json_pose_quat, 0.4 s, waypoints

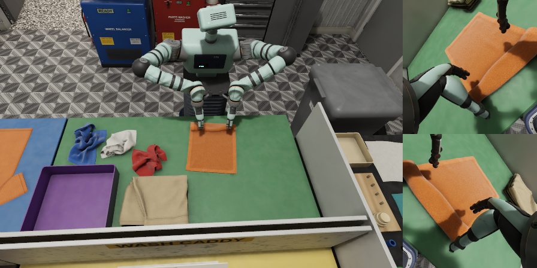R 470 -73 887, -31 0 -95, 95 9 -31, 81, tips 15 -9 104, 18 89 104, 4 90 105. L 469 90 886, -31 0 -95, -95 8 31, 81, tips 13 10 103, 18 -90 104, 3 -90 106. Base. Camera 1321 -165 1953, -58 7 -81, 6 100 5
{"right": {"position": [0.470, -0.073, 0.887], "rotation": [0.116, -0.666, -0.729, 0.104], "gripper": 0.081, "thumb": [0.015, -0.009, 0.104], "index": [0.018, 0.089, 0.104], "middle": [0.004, 0.090, 0.105]}, "left": {"position": [0.469, 0.090, 0.886], "rotation": [0.116, 0.668, -0.727, -0.106], "gripper": 0.081, "thumb": [0.013, 0.010, 0.103], "index": [0.018, -0.090, 0.104], "middle": [0.003, -0.090, 0.106]}, "base": [0.000, 0.000, 0.000]}

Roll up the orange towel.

{"right": {"position": [0.471, -0.071, 0.880], "rotation": [0.113, -0.667, -0.730, 0.099], "thumb": [0.013, -0.007, 0.104], "index": [0.018, 0.083, 0.105], "middle": [0.004, 0.087, 0.105]}, "left": {"position": [0.472, 0.088, 0.880], "rotation": [0.117, 0.648, -0.745, -0.106], "thumb": [0.012, 0.004, 0.105], "index": [0.018, -0.087, 0.105], "middle": [0.003, -0.089, 0.106]}}
